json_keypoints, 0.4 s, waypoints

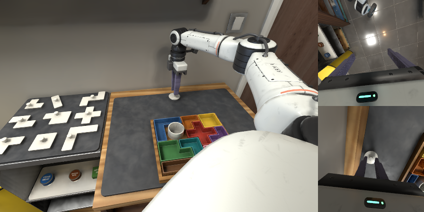R 491 -585 57, 0 0 -100, -83 56 0, 29. L 322 416 127, 0 0 -100, -68 73 0, 128. Base. Head -48 40. Camera 127 -63 478, 52 -57 -64, -74 -67 0
{"right": {"points": [490.6, -585.0, 176.8, 511.1, -598.8, 56.8, 470.3, -571.3, 56.7]}, "left": {"points": [322.0, 416.0, 246.6, 271.8, 470.5, 126.6, 373.1, 362.5, 126.5]}, "base": [0.0, 0.0, 0.000], "head": [-0.832, 0.697]}

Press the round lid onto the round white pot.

{"right": {"points": [490.9, -585.4, 152.8, 511.3, -598.6, 32.7, 470.1, -571.6, 32.8]}, "left": {"points": [322.2, 416.8, 246.5, 271.9, 470.5, 126.2, 373.2, 362.6, 126.8]}, "head": [-0.829, 0.697]}
